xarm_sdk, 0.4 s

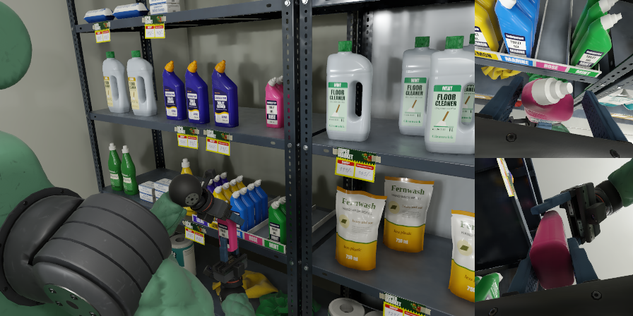R 705 -91 66, 0 0 100, -97 26 0, 36. L 713 -94 132, 71 -23 -67, -31 -95 0, 77. Base. Camera -236 -583 642, 86 41 -29, 41 -91 -6
right.set_servo_cartesian([705.1, -90.7, 66.0, 0.0, 0.0, 75.1])
right.set_gripper_position(278)
left.set_servo_cartesian([713.5, -93.7, 132.3, 179.9, -47.9, -18.0])
left.set_gripper_position(598)
base.move(0.0, 0.0, 0.0)

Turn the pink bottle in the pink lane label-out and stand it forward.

right.set_servo_cartesian([705.0, -90.6, 67.1, 0.0, -0.1, 75.2])
right.set_gripper_position(198)
left.set_servo_cartesian([713.3, -93.1, 132.1, 180.0, -47.8, -18.0])
left.set_gripper_position(354)
base.move(0.0, 0.1, 0.0)
